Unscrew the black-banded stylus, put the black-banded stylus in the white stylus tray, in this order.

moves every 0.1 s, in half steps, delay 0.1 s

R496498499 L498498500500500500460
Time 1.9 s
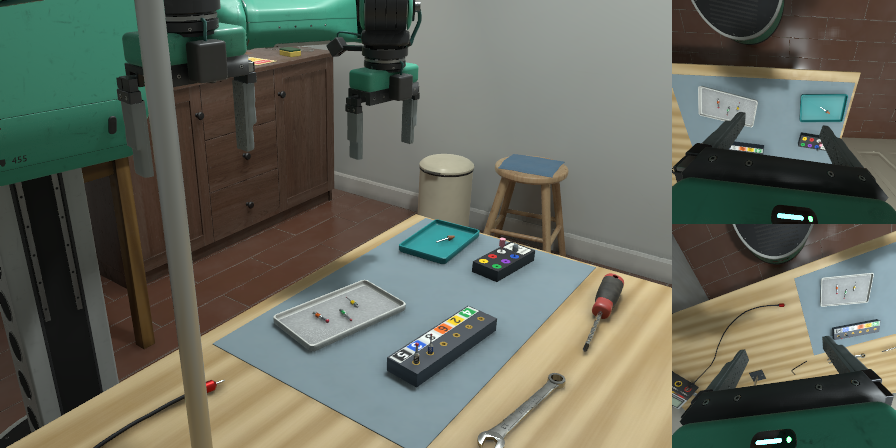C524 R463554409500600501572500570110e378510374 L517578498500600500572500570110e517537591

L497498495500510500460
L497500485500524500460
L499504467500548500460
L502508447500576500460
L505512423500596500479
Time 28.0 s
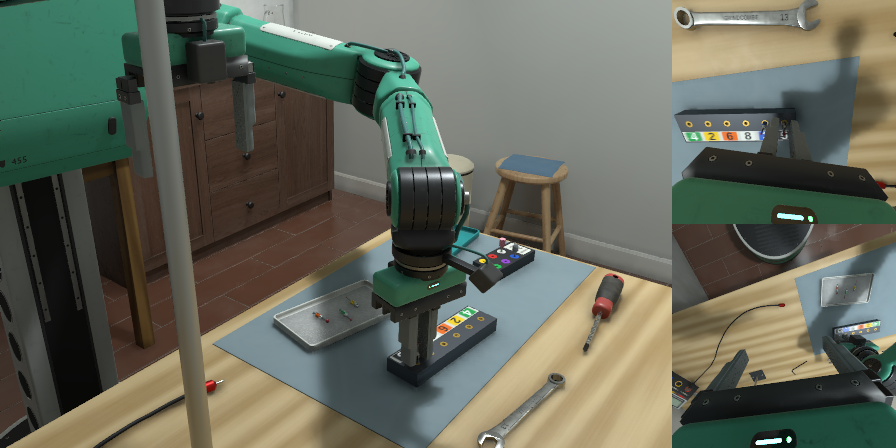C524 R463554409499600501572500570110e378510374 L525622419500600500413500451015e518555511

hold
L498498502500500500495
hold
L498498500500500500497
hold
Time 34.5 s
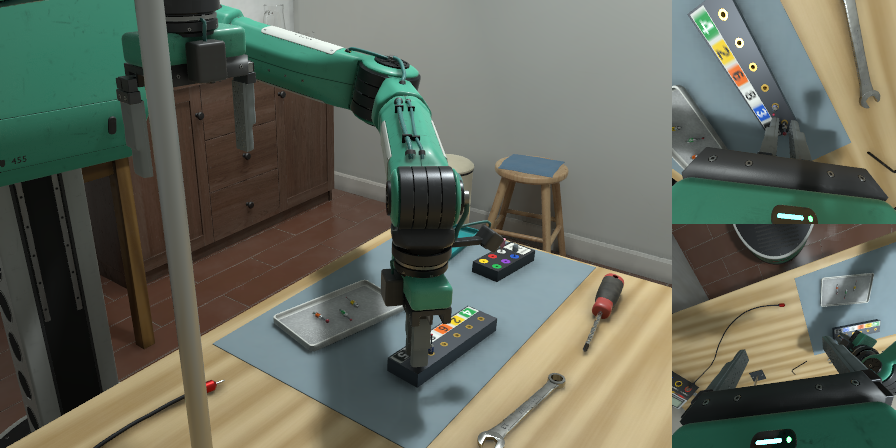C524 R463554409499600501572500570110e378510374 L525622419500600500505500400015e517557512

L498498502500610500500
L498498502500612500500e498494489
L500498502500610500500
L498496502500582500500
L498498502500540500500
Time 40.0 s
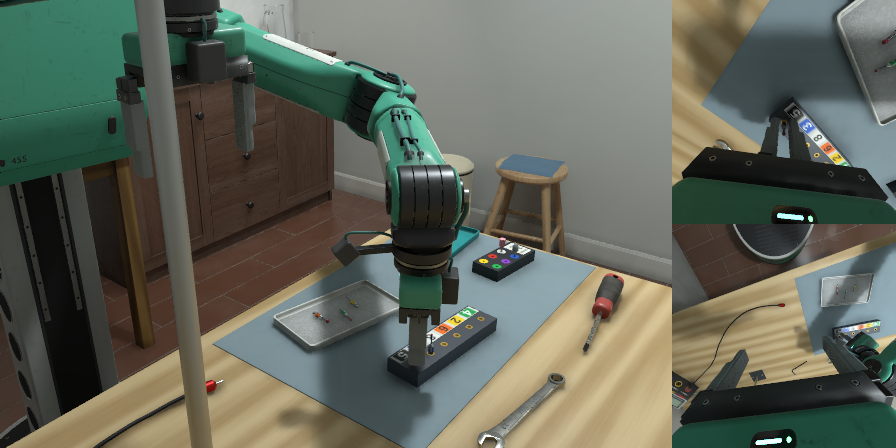C524 R463554409499600501572500570110e378510374 L525622419500600500521500598015e515564512

L498498502500610500500
L498498502502612500500e500486492
L500498502500612500500
L500498500500610500500
L498498502500610500500e500492492
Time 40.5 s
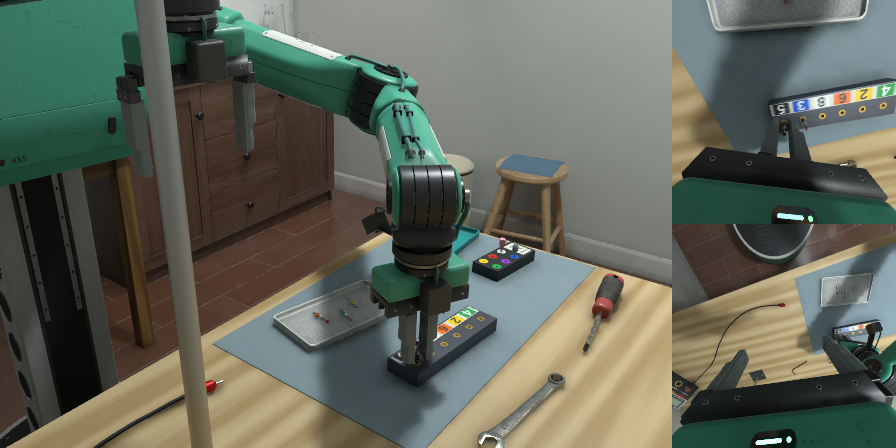C524 R463554409499600501572500570110e378510374 L525622419500600500595500533015e516561512

L498496502500612500500
L498498502500612498500
L498498500500610498500e500488492
L498498500500610500500
L500498502502612500500
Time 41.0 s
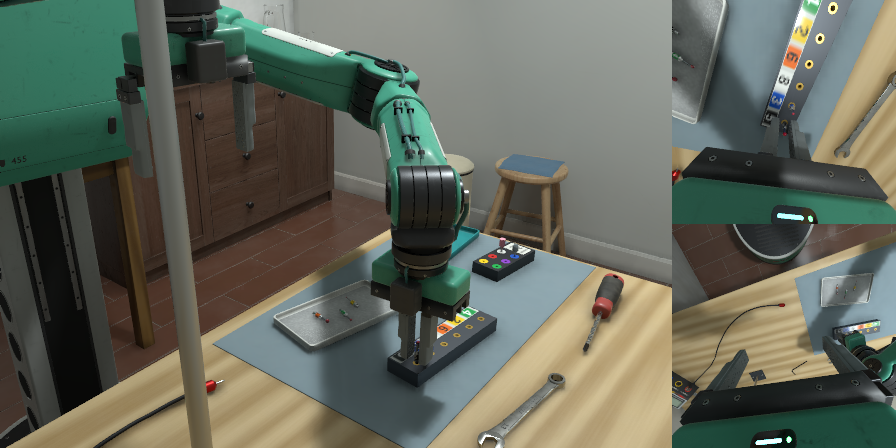C524 R463554409499600501572500570110e378510374 L525622419500600500577500436015e517558512

L497498503500612500500
L498498502500610500500e499490494
L498498502500612500500
L498496500500612500500
L498498502500610500500
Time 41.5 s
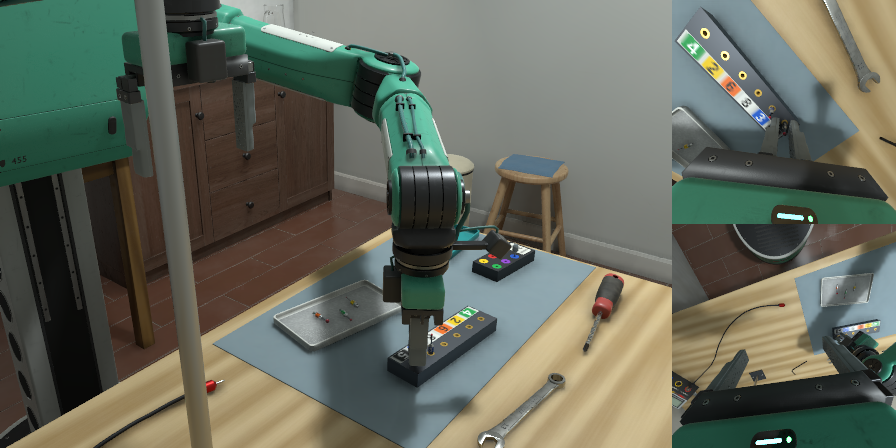C524 R463554409499600501572500570110e378510374 L525622419500600500485500401015e517556512

L500498502500610500500e499492494
L498498502500612500500
L498498502500584500500
L498498502500540500500
hold
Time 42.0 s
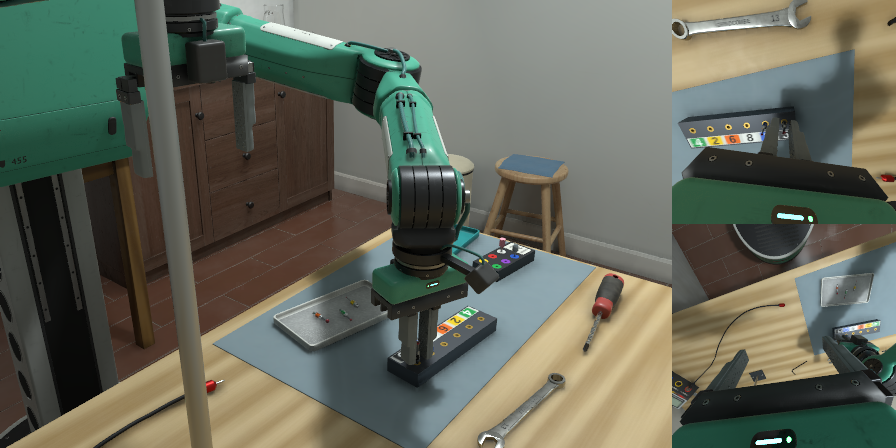C524 R463554409499600501572500570110e378510374 L525622419500600500411500455015e518555512

L498498500500500500495
hold
L498498502500498500495
L498496502500498500497
hold
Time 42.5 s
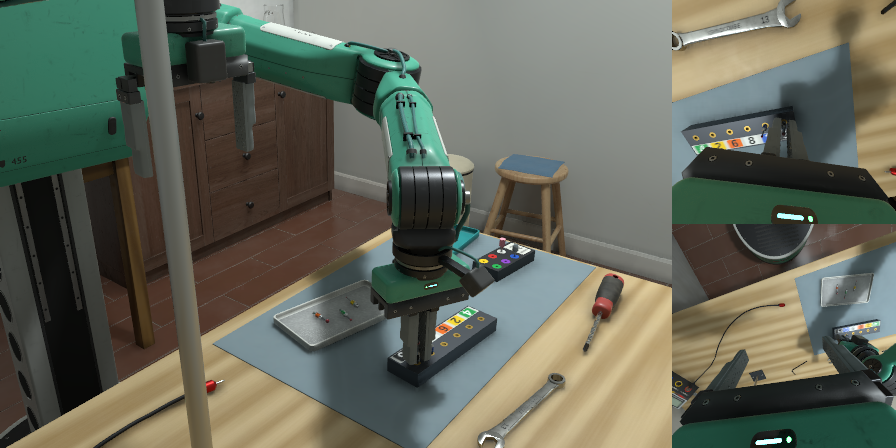C524 R463554409499600501572500570110e378510374 L525622419500600500409500459009e518555511

L498496502500500500497
hold
hold
L498496502500500500504
L498496502500472500500
L498496502498428498500
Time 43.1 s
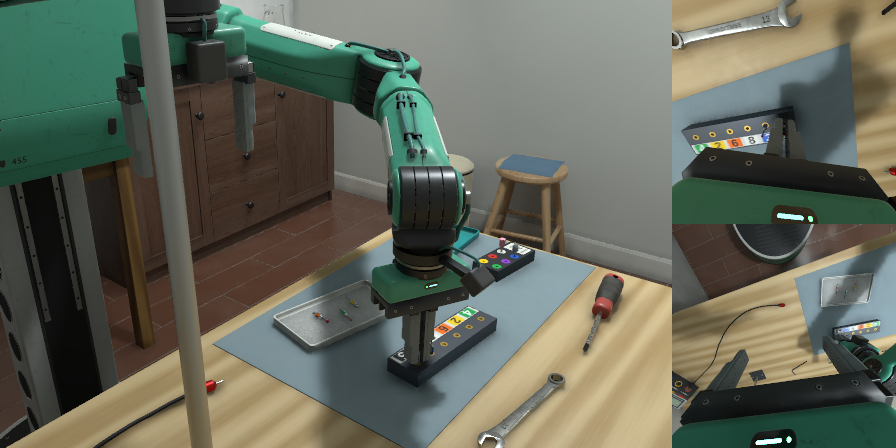C524 R463554409499600501572500570110e378510374 L525622419500600500410500457005e518555511

L498496502498398498500e497504495
L498496502500390500500
L498496502500390500500
L500496502500388500500e497506495
L500496502500388500500
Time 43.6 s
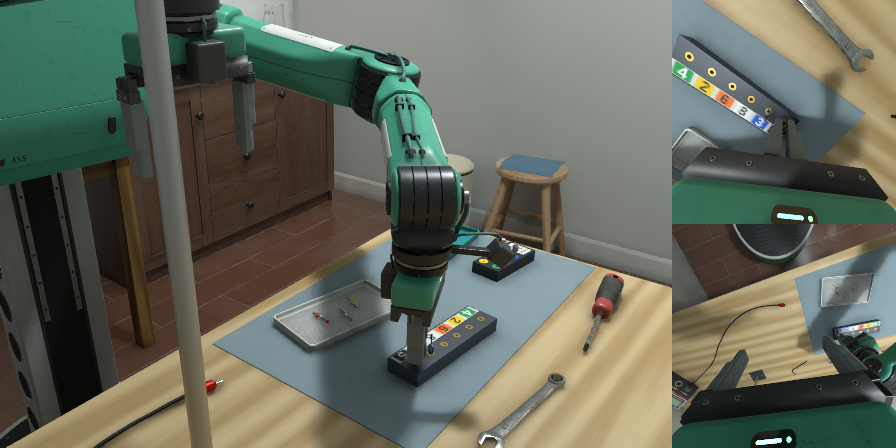C524 R463554409499600501572500570110e378510374 L524622419500600500482500402005e517556512

L500498502500390500500
L500498502500390498500
L500498502500388500500e495506493
L500498502500388500500
L499498504500388500500
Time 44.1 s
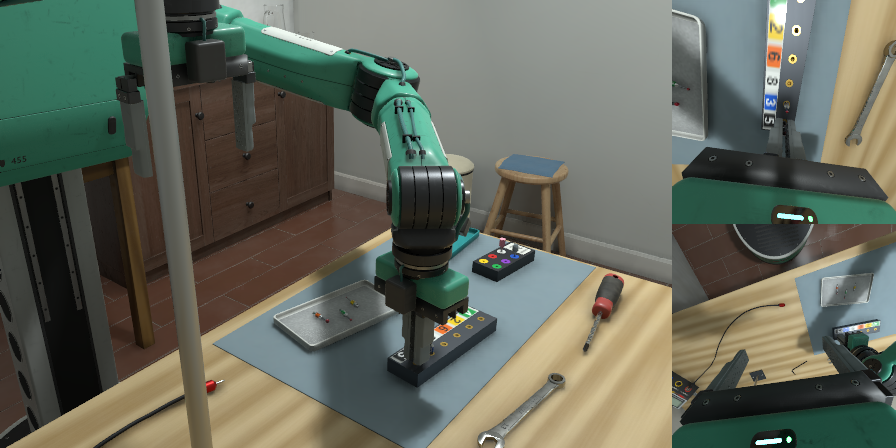C524 R463554409499600501572500570110e378510374 L525622418500600500575500434005e517558512

L499498504500388500500
L497498503500388500500e495510493
L497498503500388500500
L497498503500390500500
L497498503500390500500e495508493
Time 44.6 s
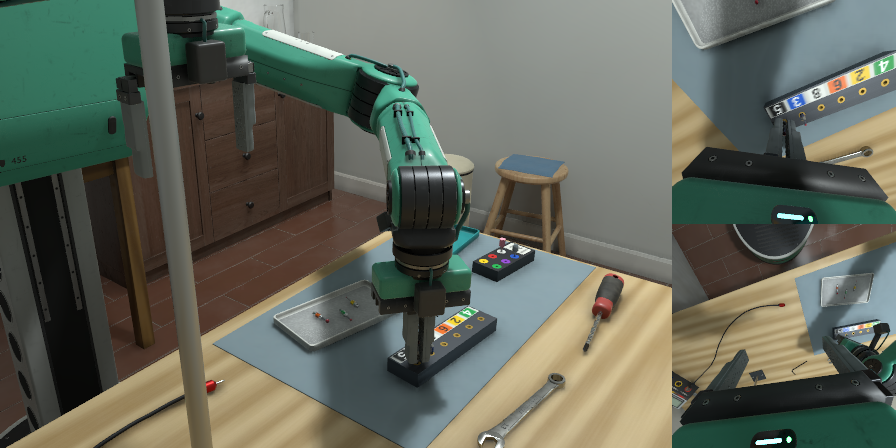C524 R463554409499600501572500570110e378510374 L525622418500600499595500530005e516561512

L497498503500388500500
L497496503500388500500
L497496503500390500500
L495496503500390500500e494510492
L496496501500388500500
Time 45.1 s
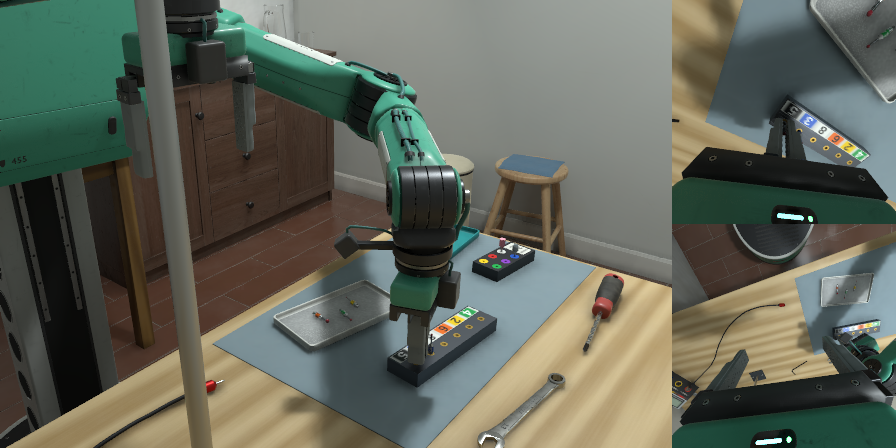C524 R463554409499600501572500570110e378510374 L525622419500600500523500597005e515564512

L496494501500388500500
L496494501498390500500e495512495
L496494501498390500500
L498492502498390500500
L498496502500418500500
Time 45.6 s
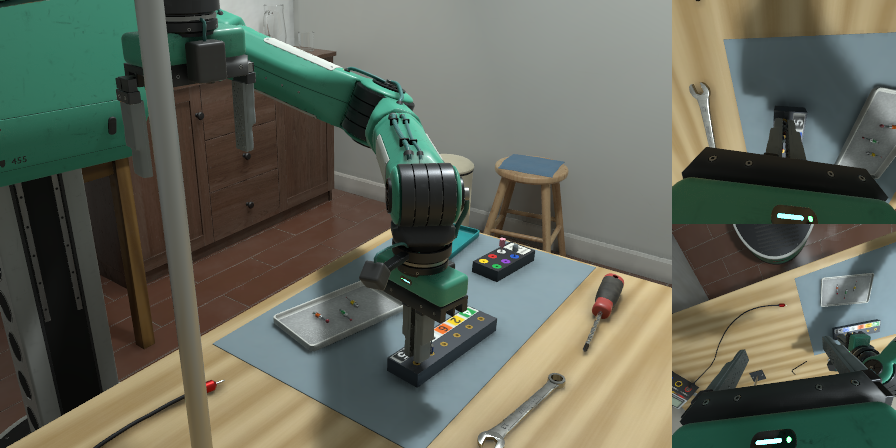C524 R463554409499600501572500570110e377510374 L525621419500600500429500570005e515567512

L498498500500462500500
L498500500500490500500
hold
hold
L498492502
L498486502e503486497
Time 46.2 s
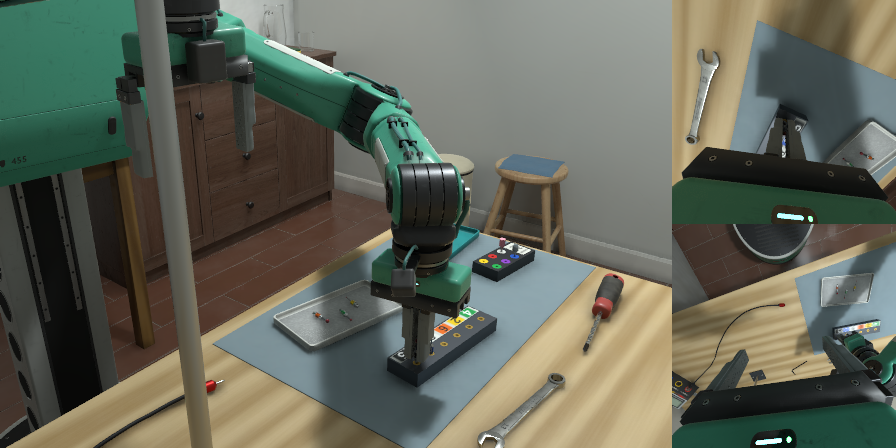C524 R463554409499600501572500570110e378510374 L525621419500600500412500548005e514569512

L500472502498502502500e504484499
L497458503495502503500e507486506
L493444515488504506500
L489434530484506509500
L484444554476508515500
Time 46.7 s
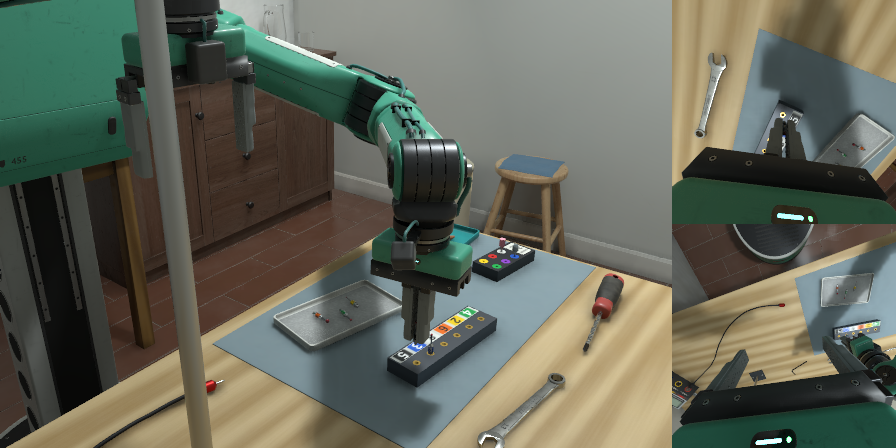C524 R463555409499600501572500570110e378510374 L524613420498600496413500550005e516566515

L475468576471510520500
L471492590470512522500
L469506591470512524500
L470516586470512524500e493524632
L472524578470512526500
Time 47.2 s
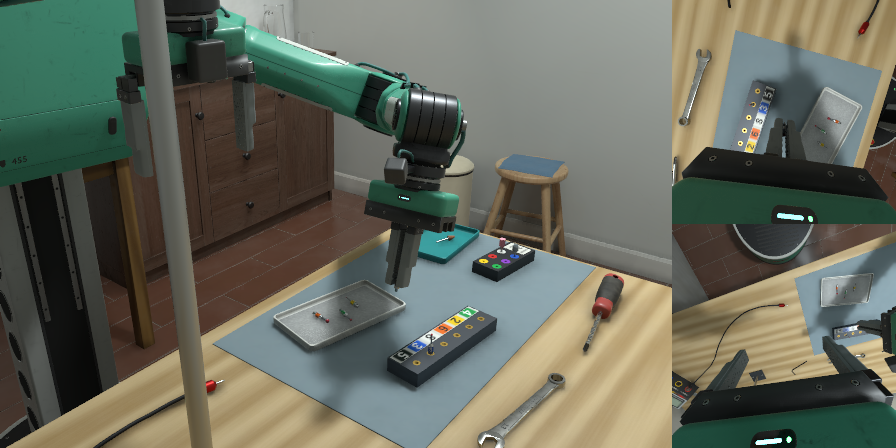C524 R463554409499600501572500570110e377510374 L518606439481594472418500557005e520571546

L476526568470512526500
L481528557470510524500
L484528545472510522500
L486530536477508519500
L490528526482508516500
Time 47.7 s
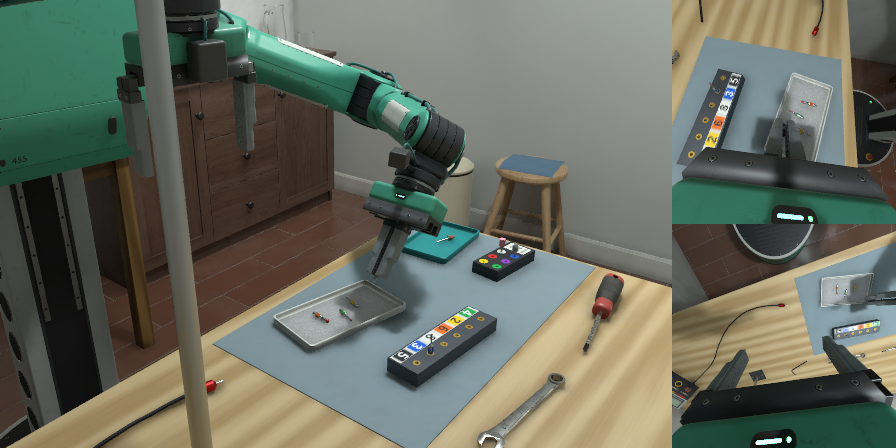C524 R463554409499600501572500570110e378510374 L513613456458577451424500565005e515576574

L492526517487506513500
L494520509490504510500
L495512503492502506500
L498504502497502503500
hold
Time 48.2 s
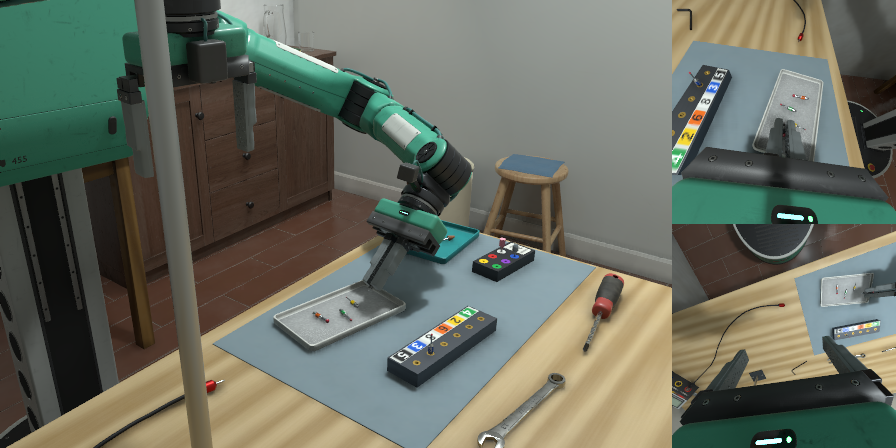C524 R463554409499600501572500570110e378510374 L512619460448565444427500569005e511580579

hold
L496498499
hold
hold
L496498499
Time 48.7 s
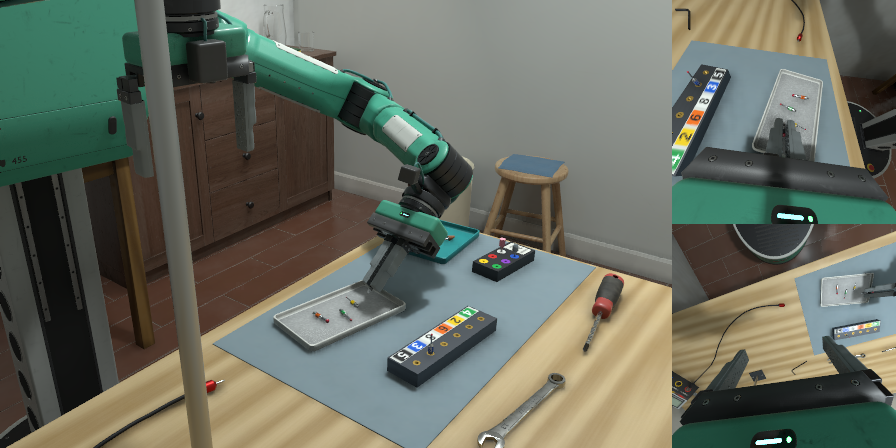C524 R463554409499600501572500570110e378510374 L512620460447564445428500569005e511580579

hold
L496498499
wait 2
L498502500
L498506500
L498512498
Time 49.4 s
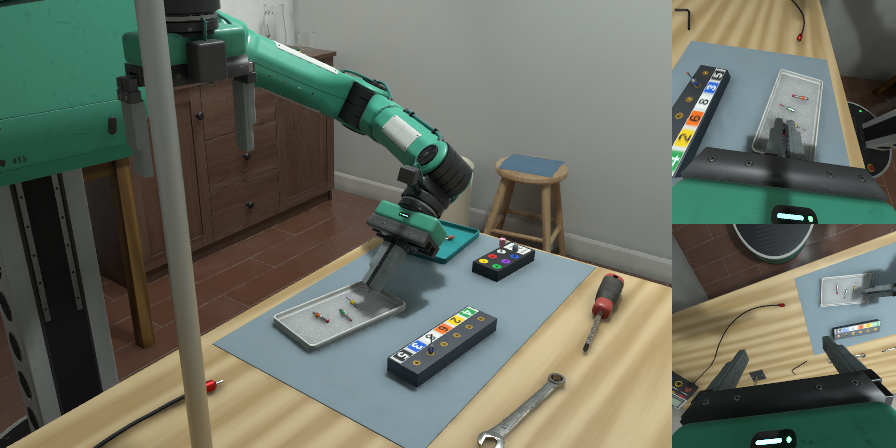C524 R463554409499600501572500570110e378510374 L512620460447564445428500569005e511580579

L500516498
L500518498
L498518500
L498514500
L498508500
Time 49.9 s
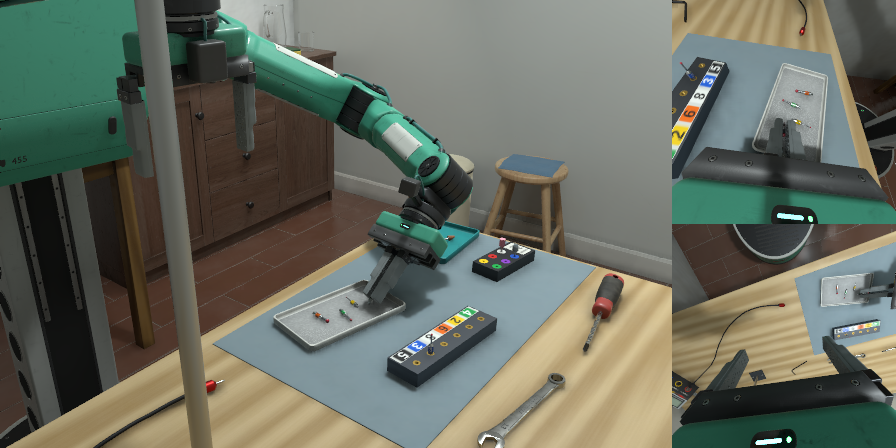C524 R463554409499600501572500570110e378510374 L512625459447564445428500569005e510582578

L498504500
hold
hold
L498500502500500500510
hold
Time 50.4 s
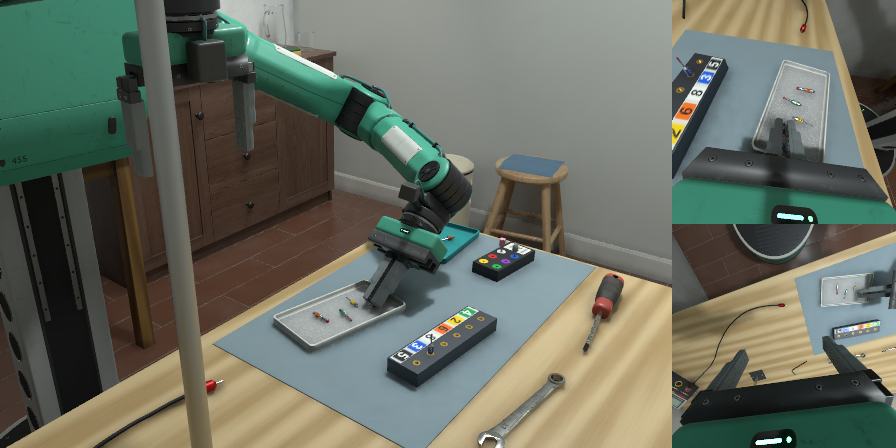C524 R463554409499600501572500570110e378510374 L512626459447564445428500569005e510583577

hold
hold
L496494499
L496484499
L500464500500500498514
L501442504
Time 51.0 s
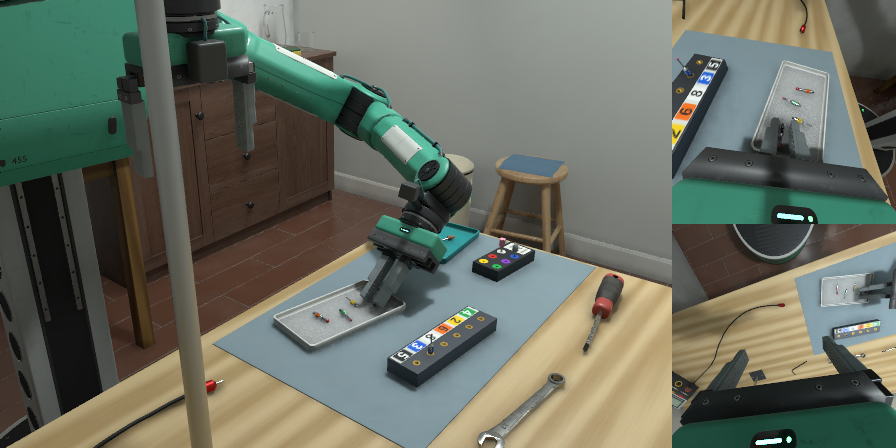C524 R463554409499600501572500570110e378510374 L512625459447564445428500569015e510583578

L505424507500500500538
L508416512
L511414513
L513422515
L511434515
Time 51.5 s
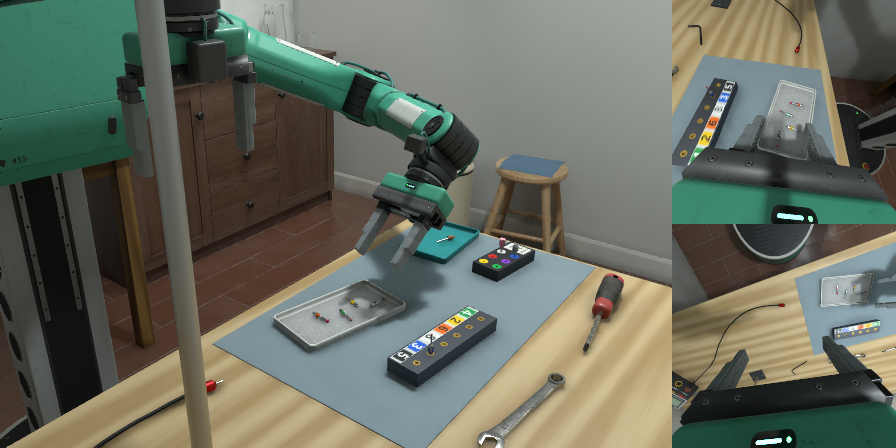C524 R463554409499600501572500570110e378510374 L514606462447565445428500569060e513575580

L509448512
L506462508
L503478507e504488499
L501488504
hold
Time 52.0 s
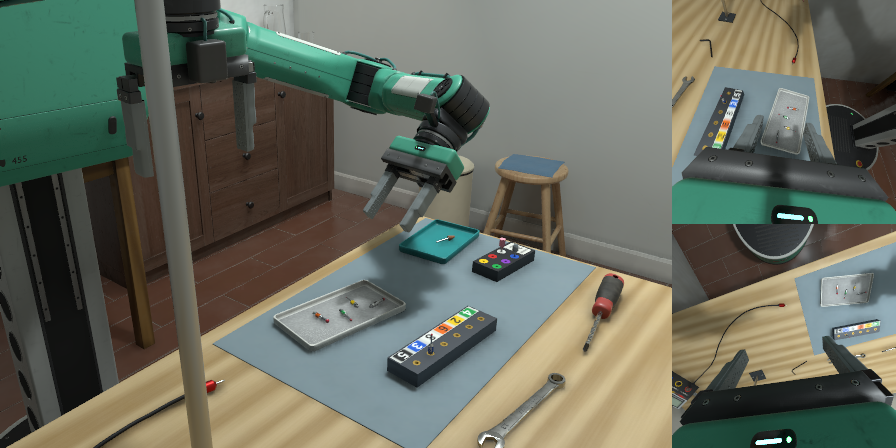C524 R463554409499600501572500570110e378510374 L517594464447564445428500569060e514570582

hold
L496498499
hold
hold
hold
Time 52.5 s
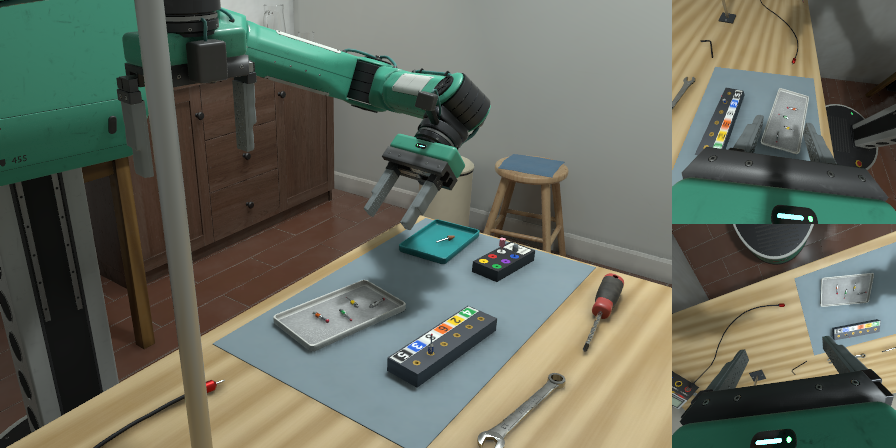C524 R463554409499600501572500570110e378510374 L517594465447564445428500569060e514570582

hold
hold
hold
hold
hold
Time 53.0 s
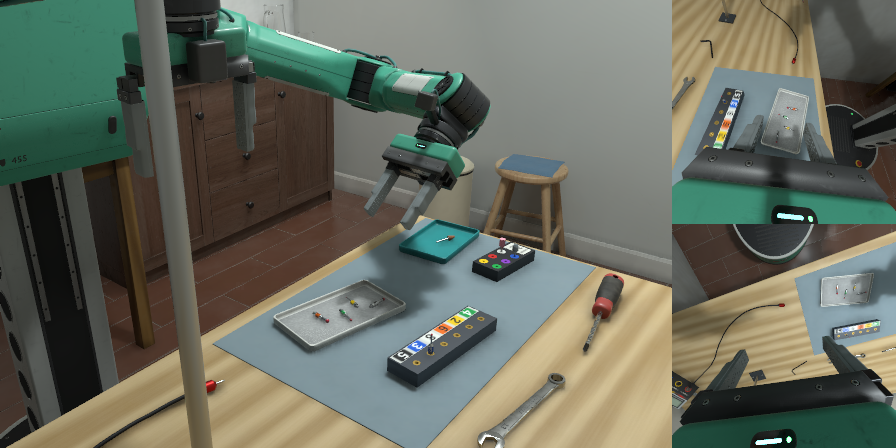C524 R463554409499600501572500570110e378510374 L517594465447564445428500569060e514570582

done
